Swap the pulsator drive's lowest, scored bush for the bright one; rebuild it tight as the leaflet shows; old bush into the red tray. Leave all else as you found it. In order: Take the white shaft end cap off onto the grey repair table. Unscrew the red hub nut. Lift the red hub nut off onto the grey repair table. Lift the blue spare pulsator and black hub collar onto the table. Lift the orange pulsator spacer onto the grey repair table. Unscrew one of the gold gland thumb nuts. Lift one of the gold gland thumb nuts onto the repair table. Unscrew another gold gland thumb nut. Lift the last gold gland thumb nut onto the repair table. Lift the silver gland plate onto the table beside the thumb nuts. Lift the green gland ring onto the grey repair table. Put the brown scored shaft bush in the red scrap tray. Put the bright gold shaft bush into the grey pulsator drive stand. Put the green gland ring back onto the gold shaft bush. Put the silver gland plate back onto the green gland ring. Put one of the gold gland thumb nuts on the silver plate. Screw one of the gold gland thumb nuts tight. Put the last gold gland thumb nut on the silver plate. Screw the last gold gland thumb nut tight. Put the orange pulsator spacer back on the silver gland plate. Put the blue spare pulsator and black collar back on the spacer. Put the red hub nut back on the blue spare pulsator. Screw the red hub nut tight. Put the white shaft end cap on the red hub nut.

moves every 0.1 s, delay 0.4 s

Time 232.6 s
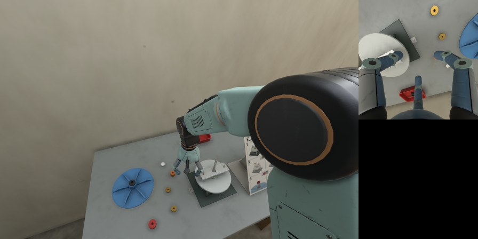C537 R508642340502600498418503558074t500455647i539523647m461523647e536524281

R475540495501487501500
R485539497500492501500
R494534499500496501500
R498524500
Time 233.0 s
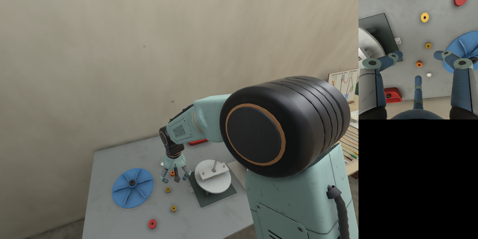C537 R493650337501600499406501533074t500455647i539523647m461523647e528528284

R500515499
R500507499
hold
hold
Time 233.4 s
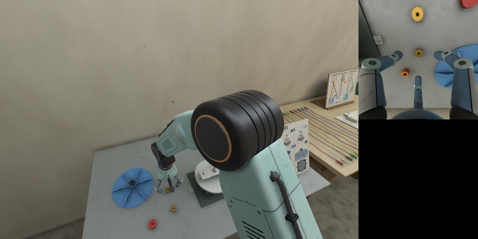C537 R486666336500600499402500520074t500455647i539523647m461523647e521537292

R500500500
hold
hold
Rt500506500i495497500m505497500
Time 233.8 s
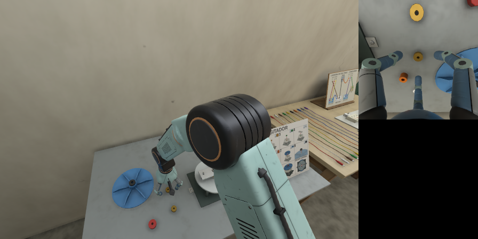C537 R486670336500600500402500520074t500455647i539523647m461523647e519539293

Rt500512500i490494500m511494500
Rt500512500i490494500m511494500
Rt500512500i490494500m511494500
Rt500506498i493496498m508495497
Rt500521492i474485488m526485487
Rt500505499i494497498m506496498
Rt500516494i481489491m518489491
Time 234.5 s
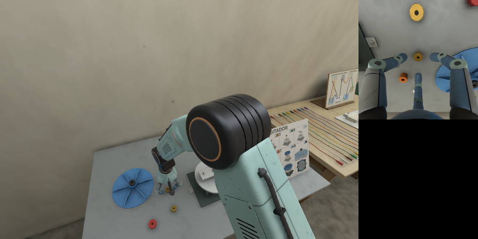C537 R486670336500600500402500520052t500467647i530517647m471517647e519539293

Rt500490504i511506506m488507506
hold
hold
R501510499
